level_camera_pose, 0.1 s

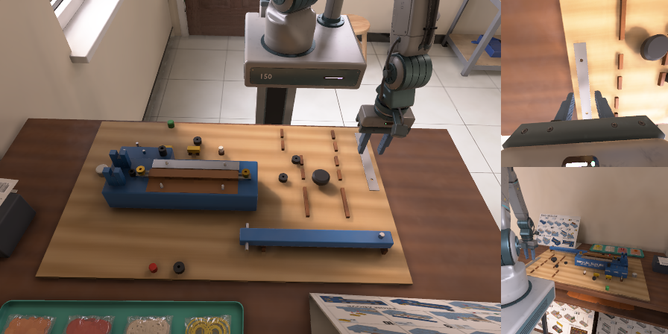R 314 593 549, 0 100 0, -100 0 2, 38. Base. Camera 646, 2 77 63, 100 -3 0
R579648387500600500400500502038 B500500500

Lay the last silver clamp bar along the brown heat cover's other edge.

R579650387500600500400500501038
